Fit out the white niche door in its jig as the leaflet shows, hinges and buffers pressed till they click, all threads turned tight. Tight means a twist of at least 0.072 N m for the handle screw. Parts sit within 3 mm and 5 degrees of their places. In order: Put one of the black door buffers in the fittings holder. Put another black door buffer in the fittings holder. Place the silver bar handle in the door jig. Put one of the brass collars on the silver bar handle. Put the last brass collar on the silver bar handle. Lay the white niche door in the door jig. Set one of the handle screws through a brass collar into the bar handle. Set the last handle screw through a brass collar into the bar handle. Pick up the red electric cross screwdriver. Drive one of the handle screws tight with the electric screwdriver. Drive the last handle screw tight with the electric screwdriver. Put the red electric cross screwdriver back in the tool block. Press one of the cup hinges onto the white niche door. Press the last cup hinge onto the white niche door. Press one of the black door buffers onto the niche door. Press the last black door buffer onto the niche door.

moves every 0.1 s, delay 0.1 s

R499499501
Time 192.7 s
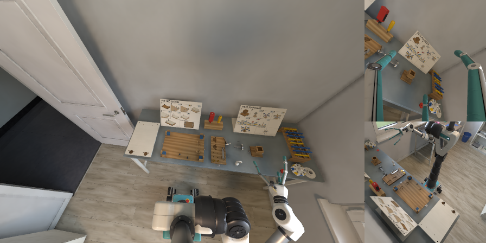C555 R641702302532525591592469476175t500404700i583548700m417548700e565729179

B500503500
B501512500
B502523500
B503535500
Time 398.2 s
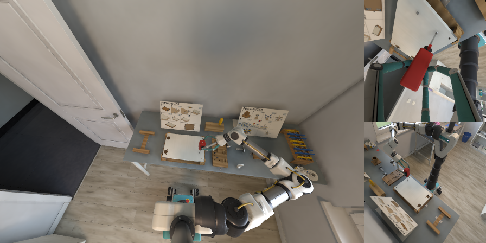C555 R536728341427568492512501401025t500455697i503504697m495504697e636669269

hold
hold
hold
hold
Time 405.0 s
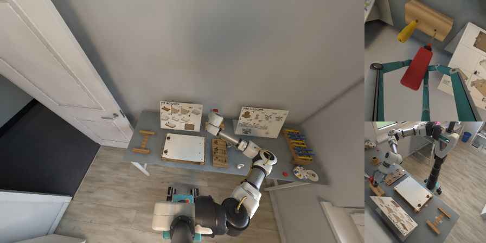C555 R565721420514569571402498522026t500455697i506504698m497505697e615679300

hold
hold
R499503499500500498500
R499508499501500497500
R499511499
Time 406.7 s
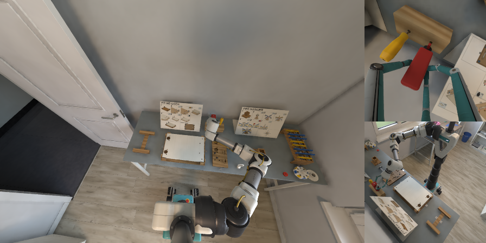C555 R565742421516568571402500522027t500455697i507505698m497505696e612688299

Rt500498500i501501500m497500500
Rt500499500i502501500m497501500
R499499499t500495500i507504500m491503501
Rt500489501i517509501m480510502
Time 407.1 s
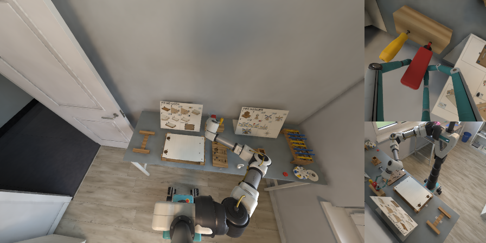C555 R565741421516568571402500522033t500452697i509506698m494507697e612688300

Rt500485501i526514501m472514502
Rt500489501i525514501m473514501
Rt500497501i517509501m483509501
Rt500502501
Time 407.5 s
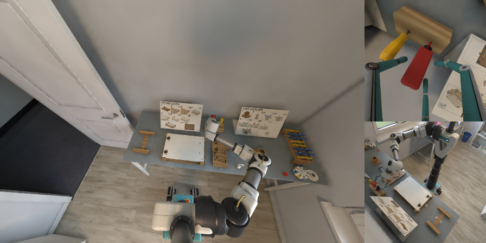C555 R566742421516568571402500522087t500436699i537522699m463522699e612688300

Rt500504500
Rt500504500i501501500m499500500
Rt500504500
Rt500504501
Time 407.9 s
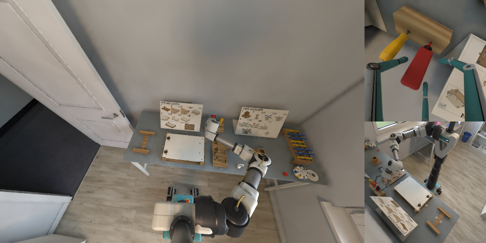C555 R566742421516568571402500522091t500441699i542524700m459524699e612688300

Rt500504500
Rt500504500
Rt500504500
Rt500504500
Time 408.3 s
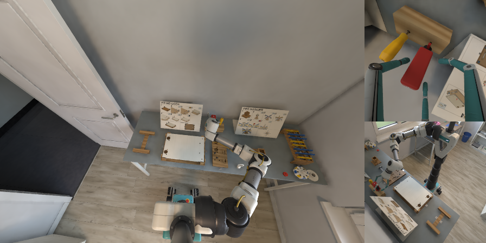C555 R566742421516568571402500522087t500446699i542524700m459524699e612688300

Rt500504500
Rt500504500
hold
hold
